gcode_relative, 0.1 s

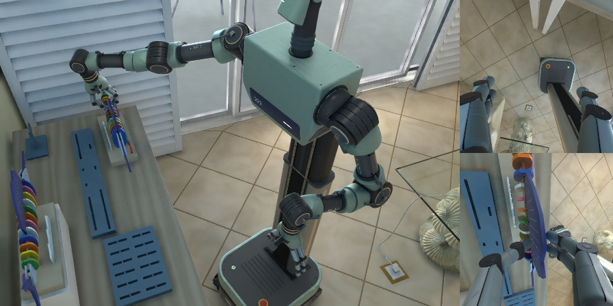R 407 -688 262, -25 6 -97, -94 23 26, 22, tips 0 -16 145, 12 23 147, -12 22 147. L 259 258 219, 0 0 -100, 0 -100 0, 126, tips 0 75 145, 12 -74 147, -12 -74 147. Base. Camera 833 681 1375, -43 -55 -72, -80 60 3

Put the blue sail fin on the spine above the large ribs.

T1 G91 G1 X0.0 Y0.0 Z0.0 A0.0 B0.0 C0.0 S18.2
